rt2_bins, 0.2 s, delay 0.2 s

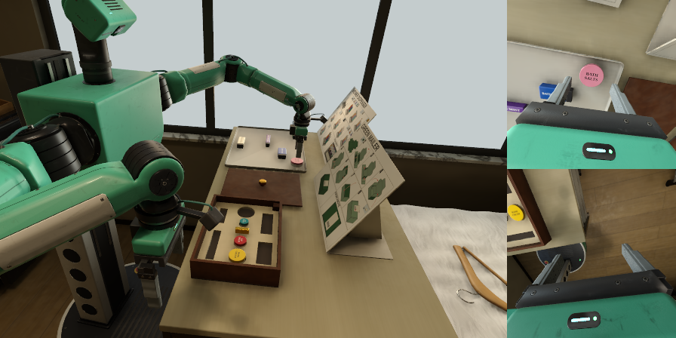R 405 -393 1033, 0 0 -100, 9 -100 0, 110. L 599 464 891, 0 0 -100, 11 -99 0, 72. Base. Camera 608 -749 1469, -14 86 -49, 98 19 4

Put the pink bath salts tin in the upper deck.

0 128 128 128 128 128 128 1 128 128 128 128 128 128 87 128 128 128
